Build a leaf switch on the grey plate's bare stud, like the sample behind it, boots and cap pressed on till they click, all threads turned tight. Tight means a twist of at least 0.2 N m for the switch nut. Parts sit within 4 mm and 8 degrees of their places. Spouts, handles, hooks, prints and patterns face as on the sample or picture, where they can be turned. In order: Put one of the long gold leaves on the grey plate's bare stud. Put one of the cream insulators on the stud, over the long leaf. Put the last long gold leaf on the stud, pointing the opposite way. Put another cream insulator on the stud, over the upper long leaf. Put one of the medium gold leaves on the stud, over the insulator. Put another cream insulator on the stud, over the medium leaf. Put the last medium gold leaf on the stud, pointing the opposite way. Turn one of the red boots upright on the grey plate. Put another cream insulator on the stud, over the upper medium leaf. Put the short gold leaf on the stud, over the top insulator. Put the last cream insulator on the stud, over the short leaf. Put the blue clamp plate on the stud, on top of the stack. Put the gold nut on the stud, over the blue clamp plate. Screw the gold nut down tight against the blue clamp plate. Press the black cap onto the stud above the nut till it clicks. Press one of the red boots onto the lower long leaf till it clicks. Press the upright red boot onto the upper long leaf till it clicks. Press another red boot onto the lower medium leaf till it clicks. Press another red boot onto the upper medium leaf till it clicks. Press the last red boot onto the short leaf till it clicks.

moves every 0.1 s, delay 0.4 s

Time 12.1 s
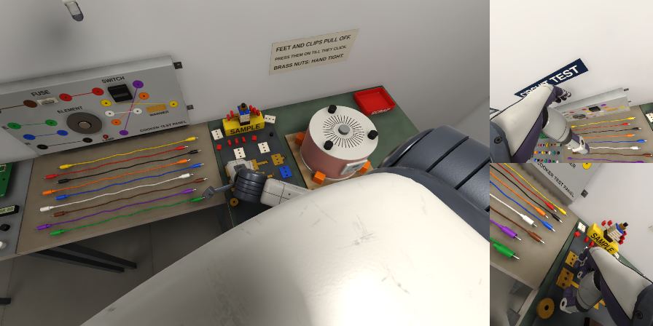C561 R491680332500600500473500596026t516519606i516575607m506544574r490540566l479539559e576626281 L425551357500600500556500417096t515512623i521394624m504394625r487393622l472396602e396534271 E466560

R500503500
R500502500
R500503500t501505500i501491501
hold
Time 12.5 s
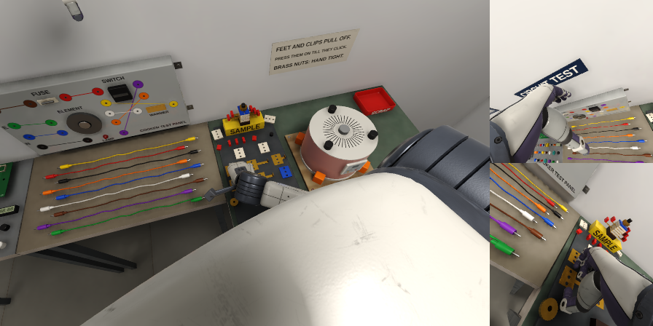C561 R491684333500600500474500597027t516518606i516576607m506544574r490540566l479539559e576627280 L425551357500600500556500417096t515512623i521394624m504394625r487393622l472396602e396534271 E466560

Ri501495500
R501503498t499501499
Rt500507498i501493497m500500498r500501498l500500498
Rt500512497i502487495m500500497r500500497
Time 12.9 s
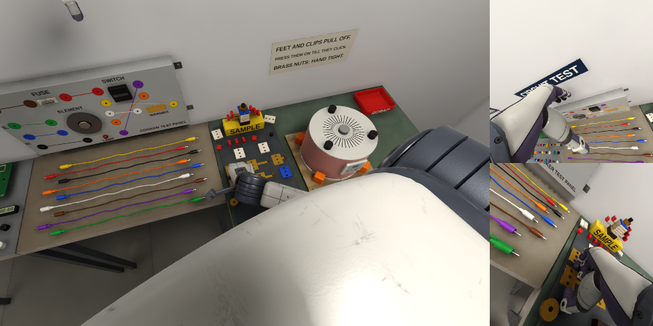C561 R491684333499600500474499597023t516520606i517573608m506544574r490540566l479539559e576627280 L425551357500600500556500417096t515512623i521394624m504394625r487393622l472396602e396534271 E466560

Rt501514497i502486495m500500497r500500497l501500497
Rt502514496i503485495m500500497r500500497
Rm500500497r500500497l501500498
Rm500500497r500500497l500500498
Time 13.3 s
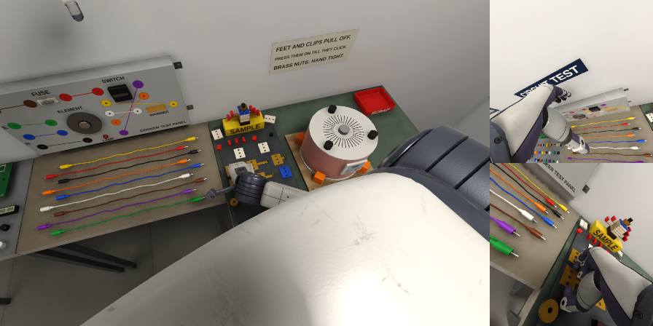C561 R491685333499600500474499597023t516520606i517572607m506544573r490540565l479539558e576627280 L425551357500600500556500417096t515512623i521394624m504394625r487393622l472396602e396534271 E466560

Rm500500497r500500497l500500498
R500498498
R500491498m500500497r500501497l500501498
R503478498
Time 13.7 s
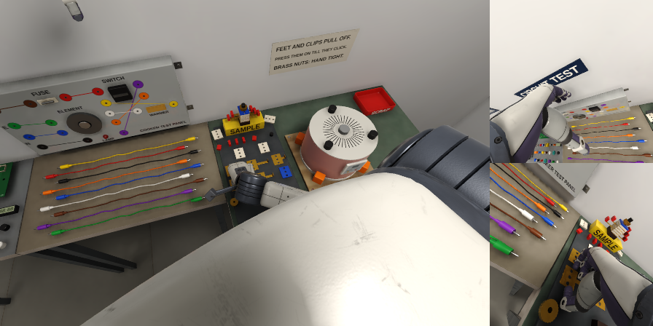C561 R491684333499600500474500597023t517521607i518572608m506544569r490540561l479539556e576627280 L425551357500600500556500417096t515512623i521394624m504394625r487393622l472396602e396534271 E466560

R510465496t500515495i501485494m500500497l500501498
R522461491
R537464485500499499500m500501498r499501499l500501499e541477497
R546472481e549469495
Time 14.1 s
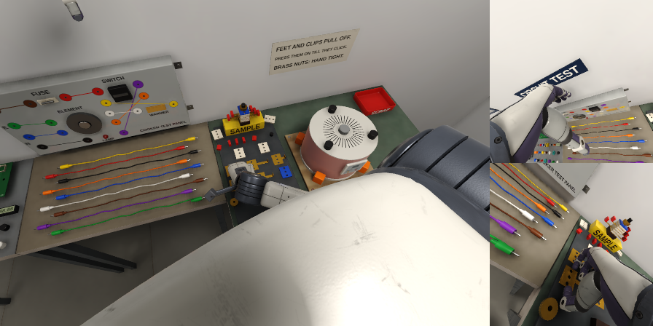C561 R491680332499600500474500597023t517520607i518572608m506544565r490541558l479540553e577626280 L425551357500600500556500417096t515512623i521394624m504394625r487393622l472396602e396534271 E466560

R546478481
R538488484r500502499
R525499490
R514504495
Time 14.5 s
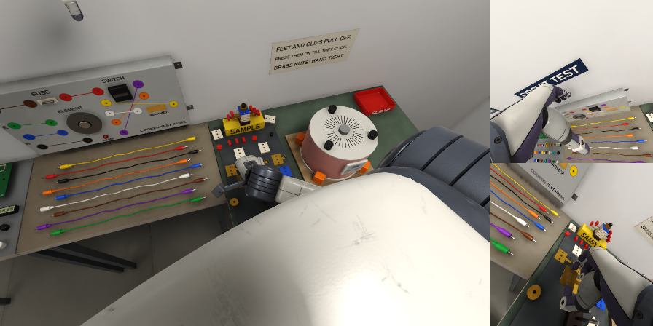C561 R503666328500600500473500596023t517520607i517572608m506544563r490541557l478541552e593617278 L425551357500600500556500417096t515512623i521394624m504394625r487393622l472396602e396534271 E466560

R505503498
hold
hold
hold
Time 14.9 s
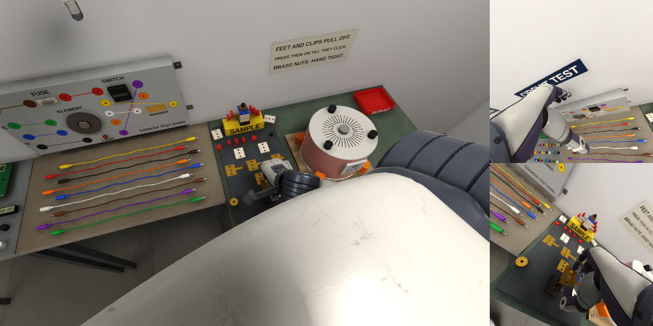C561 R517662322500600500473500596023t517520607i517572608m506545563r490543556l478542551e604606275 L425550357500600500556500417096t515512623i521394624m504394625r487393622l472396602e396534271 E466560

R499501500500499500500
R499502501500498500500
R500503502500498500500
R500504501
R500505500500499500500
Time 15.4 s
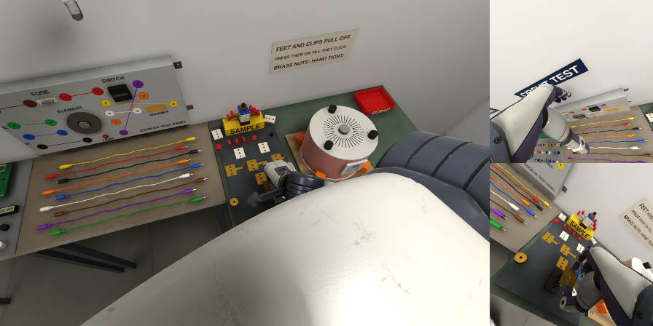C561 R518663322500600500473500596023t517520607i517572608m506545563r490543556l478542551e605606275 L425550357500600500556500417096t515512623i521394624m504394625r487393622l472396602e396534271 E466560

R500506500
R500506500
R500506500
R500505500
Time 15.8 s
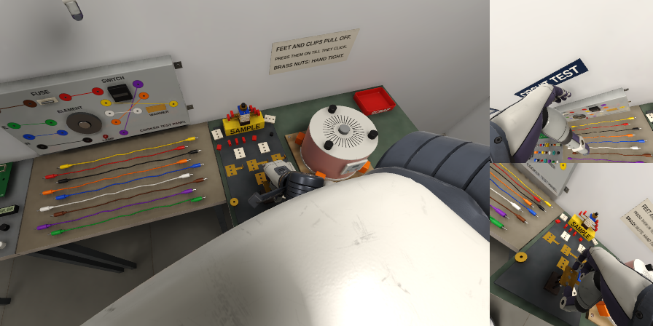C561 R517664322500600500471500596023t517520607i517572608m506545563r490543556l478542551e605606275 L425551357500600500556500417096t515512623i521394624m504394625r487393622l472396602e396534271 E466560

R500506500
R500506500
R500505500
R500505500
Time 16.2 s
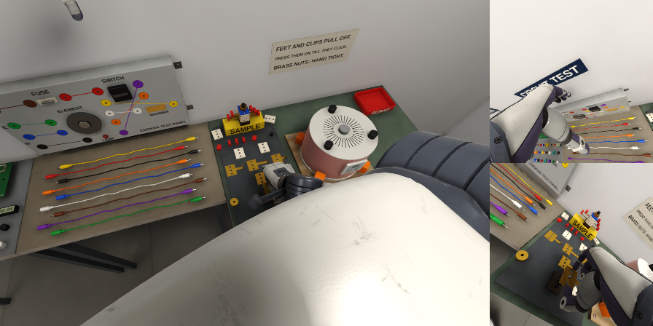C561 R518667322500600500470500596023t517520607i517572608m506545563r490543556l478542551e604606275 L425550357500600500556500417096t515512623i521394624m504394625r487393622l472396602e396534271 E466560

R500506500
R500506500
R500505500
R500505500
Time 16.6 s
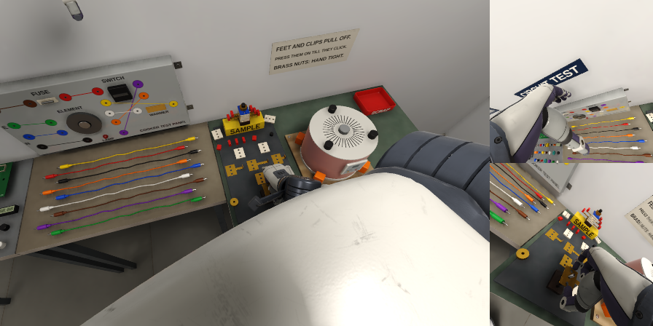C561 R518669322500600500470500596023t517520607i517572608m506545563r490543556l478542551e604607274 L425550357500600500556500417096t515512623i521394624m504394625r487393622l472396602e396534271 E466560

R500506500
R500506500
R500506500
R500506500e500500502
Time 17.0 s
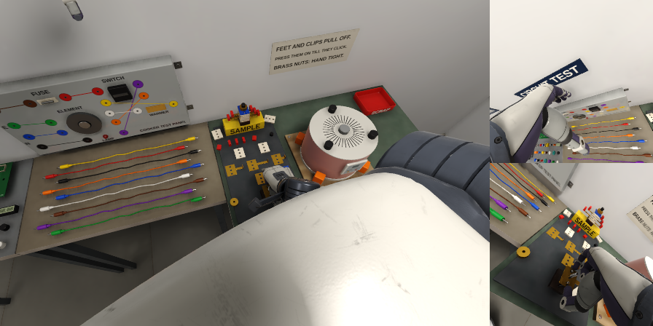C561 R518672322500600500470500596023t517520607i517572608m506545563r490543556l478542551e603608273 L425550357500600500556500417096t515512623i521394624m504394625r487393622l472396602e396534271 E466560

R500506500
R500505500
R500505500
R500505500
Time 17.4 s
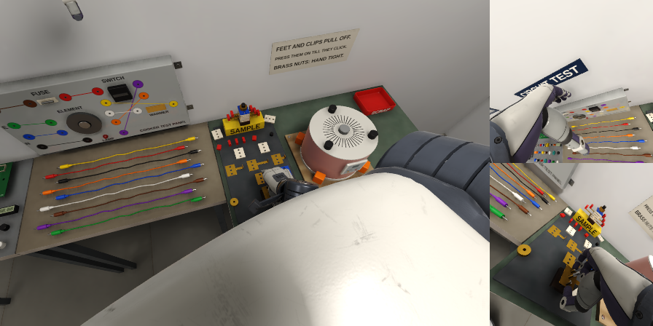C561 R518675322500600500471500596023t517520607i517572608m506545563r490543556l478542551e603608273 L425550357500600500556500417096t515512623i521394624m504394625r487393622l472396602e396534271 E466560

R500506500
R500506500
R500506500
R500505500
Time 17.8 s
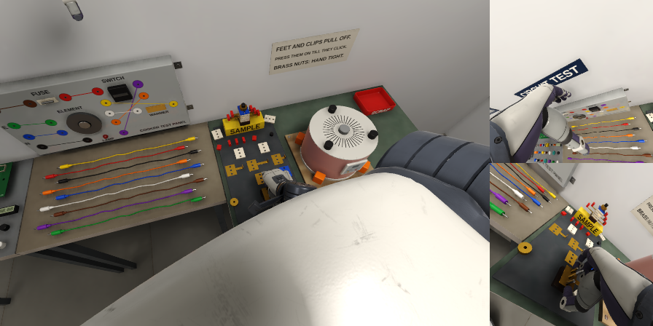C561 R518677322500600500470500596023t517520607i517572608m506545563r490543556l478542551e602609273 L425551357500600500556500417096t515512623i521394624m504394625r487393622l472396602e396534271 E466560

R500505500
R500504500
hold
R500502500
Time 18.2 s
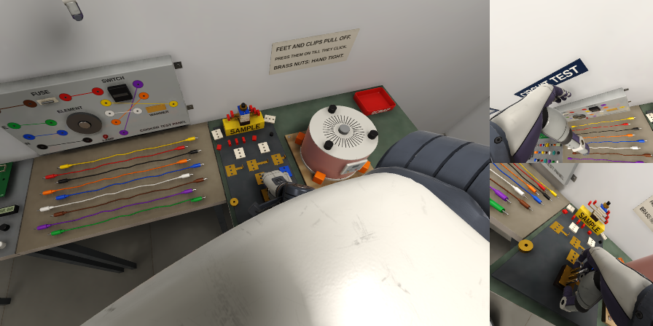C561 R518679322500600500470500596023t517520607i517572608m506545563r490543556l478542551e602610272 L425551357500600500556500417096t515512623i521394624m504394625r487393622l472396602e396534271 E466560

hold
hold
R500500500
hold
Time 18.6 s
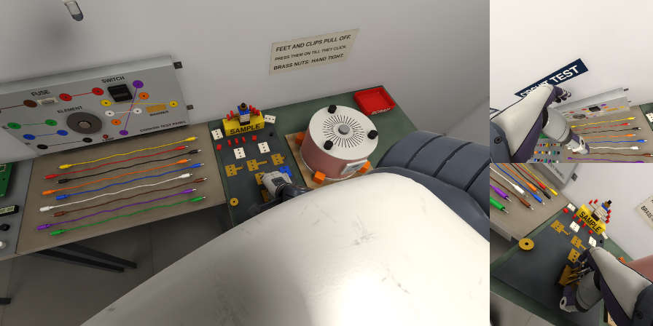C561 R517680322500600500470500596023t517520607i517572608m506545563r490543556l478542551e601610272 L425551357500600500556500417096t515512623i521394624m504394625r487393622l472396602e396534271 E466560

hold
hold
hold
R500500500
Rt499515495i503485494
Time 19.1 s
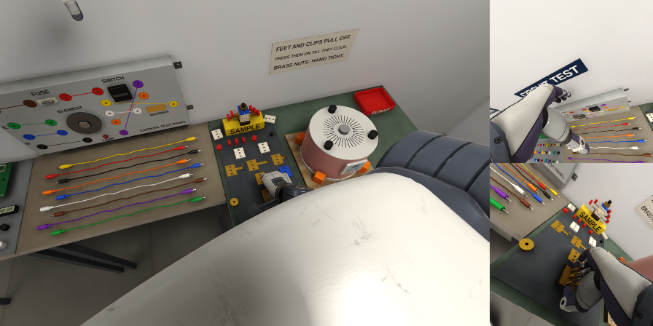C561 R517680322500600500471500596023t517520607i517572608m506545563r490543556l478542551e601610272 L425551357500600500556500417096t515512623i521394624m504394625r487393622l472396602e396534271 E466560

hold
Rt499511496i502489496
Rt501503499i500497499
Rt501498500i499501500
Rt499496500i499503500
hold
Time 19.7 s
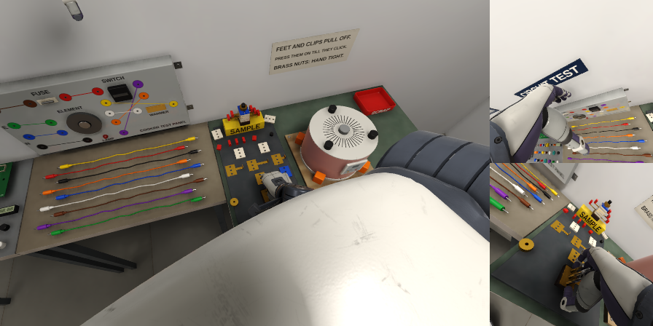C561 R517680322500600500471500596023t516520607i517572608m506545563r490543556l478542551e601610272 L425551357500600500556500417096t515512623i521394624m504394625r487393622l472396602e396534271 E466560

Rt500499500
R502500500500502500500
R508499501500508500500t501501500i500501500m500499503r500498502l500499502
R514498502500516500500t500501500m500499506r500497504l501497503
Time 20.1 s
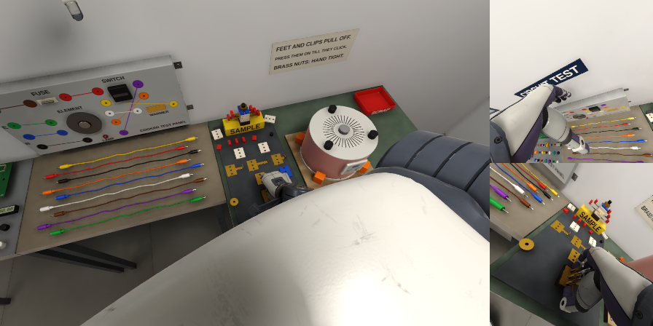C561 R517680322500600500471500596027t516518607i516573608m506545563r490543556l478542551e601610272 L425551357500600500556500417096t515512623i521394624m504394625r487393622l472396602e396534271 E466560

R519496503500525500500r500498506l501498505
R522495503500531500500m500500506r500499505e485512470
R523497503500534500500t500501499m500500506e481513471
R522499503500532500500i500499499r500500502l500500502
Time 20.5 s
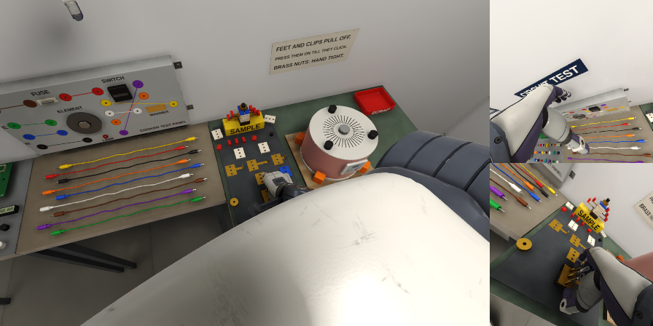C561 R520680322500600500478500598027t516518607i516575608m506544564r490542557l478541552e601611268 L425551357500600500556500417096t515512623i521394624m504394625r487393622l472396602e396534271 E466560

R518503503500521499500r500500502
R512506502500510499500m500500501r500500502l500500502
R506505501r500500502
Rl500500501
